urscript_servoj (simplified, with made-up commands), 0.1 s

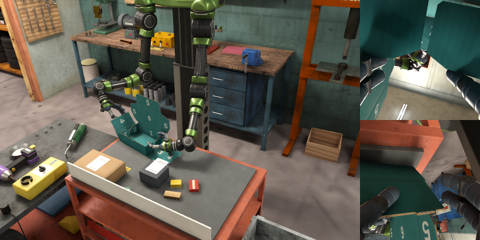R joints 21 3 92 52 -90 156, 441 -204 940, -34 61 -72, -91 -39 10, 49, tips 0 -33 146, 12 32 147, -12 33 147. L joints 20 16 45 88 -76 154, 512 138 913, -14 -99 -10, 99 -13 -11, 70, tips 0 40 146, 12 -45 147, -12 -49 147. Torso joints 748. Base. Camera 1650 1180 1968, -69 -51 -52, -57 82 -4
right: servoj([0.3729, 0.0489, 1.6024, 0.9048, -1.5790, 2.7286])
right: rq_move(156)
right: set_thumb([0.000, -0.033, 0.146])
right: set_index([0.012, 0.032, 0.147])
right: set_middle([-0.012, 0.033, 0.147])
left: servoj([0.3560, 0.2758, 0.7933, 1.5403, -1.3206, 2.6807])
left: rq_move(113)
left: set_thumb([0.000, 0.040, 0.146])
left: set_index([0.012, -0.045, 0.147])
left: set_middle([-0.012, -0.049, 0.147])
set_torso([0.748])
set_base([0.000, 0.000, 0.0000])

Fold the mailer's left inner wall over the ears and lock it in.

right: servoj([0.2971, 0.0440, 1.6735, 0.9084, -1.5808, 2.7409])
right: set_thumb([0.000, -0.034, 0.146])
right: set_middle([-0.012, 0.032, 0.147])
left: servoj([0.3548, 0.2857, 0.7617, 1.5365, -1.3123, 2.6641])
left: rq_move(89)
left: set_thumb([0.000, 0.050, 0.146])
left: set_index([0.012, -0.049, 0.147])
set_torso([0.747])
set_base([0.000, 0.000, -0.0001])
